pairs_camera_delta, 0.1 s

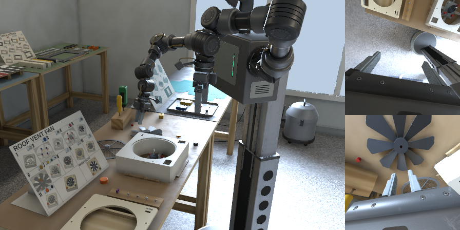R -194 35 1996, -23 95 23, 58 32 -75, 30. L 101 -40 1229, -3 93 37, 28 -35 90, 110. Base. Camera 878, 3 -93 -38

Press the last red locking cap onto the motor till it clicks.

R: position x=-22 y=-10 z=+61 rotation rx=-0.8 ry=+13.7 rz=+6.6 | L: position x=+0 y=+1 z=+0 | base forward=+0 left=+0 turn_left=+0.0
